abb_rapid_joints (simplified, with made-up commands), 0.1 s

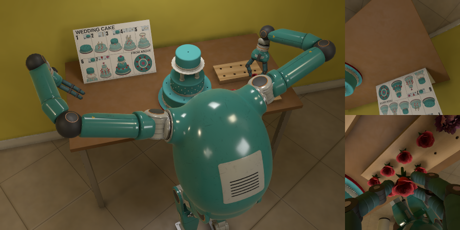R joints 108 114 -89 115 -63 80 -21, 362 -403 863, -18 21 -96, -75 -66 -1, 22, tips 0 -20 145, 12 19 147, -12 20 146. L joints 90 118 -56 83 -55 87 42, 449 540 1026, 25 -24 -94, 69 72 0, 126, tips 0 102 126, 12 -101 129, -12 -102 128. Torso joints 371. Base. Camera -726 485 2104, 61 -24 -76, -37 -93 0
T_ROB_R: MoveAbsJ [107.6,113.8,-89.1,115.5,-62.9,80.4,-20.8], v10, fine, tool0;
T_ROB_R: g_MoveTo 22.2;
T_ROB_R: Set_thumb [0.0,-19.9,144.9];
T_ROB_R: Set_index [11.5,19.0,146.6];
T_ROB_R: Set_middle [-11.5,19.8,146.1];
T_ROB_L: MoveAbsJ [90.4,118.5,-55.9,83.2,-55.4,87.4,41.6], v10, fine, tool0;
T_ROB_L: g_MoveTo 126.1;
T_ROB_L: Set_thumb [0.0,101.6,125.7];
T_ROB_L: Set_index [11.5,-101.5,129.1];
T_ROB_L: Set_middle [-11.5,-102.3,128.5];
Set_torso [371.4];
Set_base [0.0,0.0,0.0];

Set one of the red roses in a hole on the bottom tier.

T_ROB_R: MoveAbsJ [110.1,103.9,-84.6,109.5,-61.5,85.5,-18.5], v400, fine, tool0;
T_ROB_R: g_MoveTo 7.5;
T_ROB_R: Set_thumb [0.0,-11.6,142.2];
T_ROB_R: Set_index [11.5,12.8,144.4];
T_ROB_R: Set_middle [-11.5,14.2,144.6];
T_ROB_L: MoveAbsJ [90.4,118.4,-55.9,83.1,-55.3,87.4,41.6], v10, fine, tool0;
T_ROB_L: Set_thumb [0.0,101.9,125.1];
T_ROB_L: Set_index [11.5,-102.8,128.9];
Set_base [0.1,0.0,0.0];
